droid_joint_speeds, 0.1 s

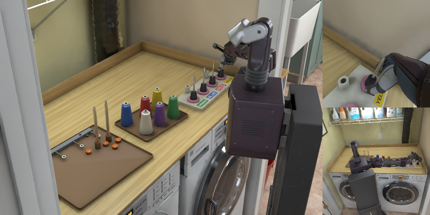R joints 113 109 -120 54 62 -43 75, 185 -803 82, 36 -11 -93, -27 -96 1, 40, tips 13 4 104, 12 75 105, 5 37 62, -9 34 54, -18 33 50. Torso joints 829. Base. Camera 107 1213 1054, 16 -84 -52, -98 -19 0

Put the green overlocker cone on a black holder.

[-0.28, 0.06, 1.03, 0.20, -0.08, -0.62, -0.42, 0.51, 0.000, 0.000, 0.000, 0.000, 0.000, 0.000, 0.000, 0.000, 0.000, 0.000, 0.000, 0.000, 0.000, 0.000, 0.000, 0.000, 0.000, 0.000, 0.00]
